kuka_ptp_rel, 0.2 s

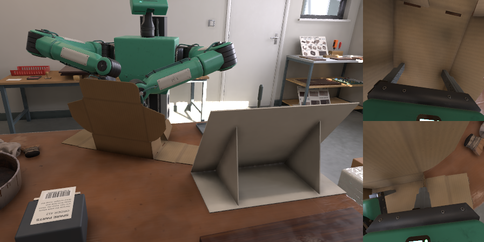R joints 104 20 -105 94 -98 78 -94, 649 -43 874, 34 -7 -94, -18 -98 1, 0. L joints 101 24 -112 88 101 -73 -39, 626 90 795, 0 -1 -100, -98 17 0, 100. Torso joints 486. Base. Camera 1516 339 1246, -93 -9 -37, -11 99 2

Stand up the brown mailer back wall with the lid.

R: PTP_REL {A1 0.05, A2 0.10, A3 -0.07, A4 2.21, A5 -0.48, A6 0.29, A7 2.14}
L: PTP_REL {A1 0.46, A2 0.07, A3 0.25, A4 0.09, A5 0.35, A6 -0.60, A7 0.42}
L: GRIP(59.7)
